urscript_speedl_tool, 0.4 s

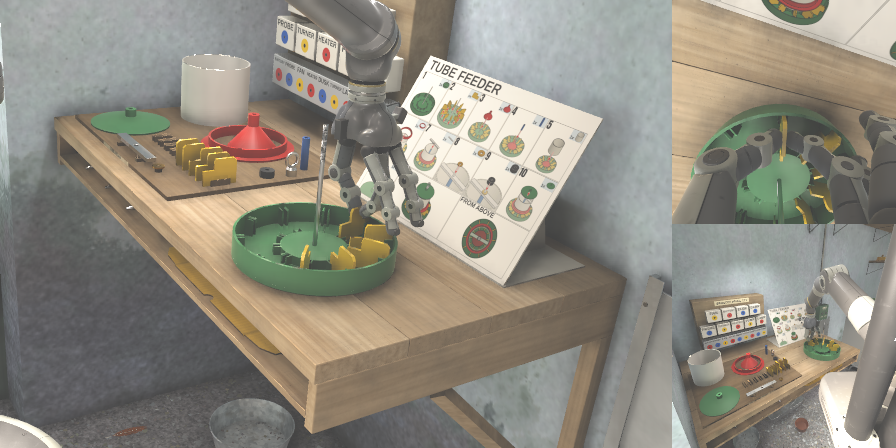R 92 520 1297, 6 100 -5, 71 -8 -70, 0, tips 0 -12 175, 30 95 177, 0 10 177, -30 95 176. Camera 1433, 4 40 92, 100 -10 0

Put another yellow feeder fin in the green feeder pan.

speedl(in_tool([0.000, -0.001, 0.016, 0.00, 0.00, 0.00]), a=5)
rq_move(255)
set_thumb([0.000, -0.011, 0.005])
set_index([0.000, 0.000, 0.000])
set_middle([0.000, 0.017, 0.008])
set_ring([0.000, 0.000, 0.000])
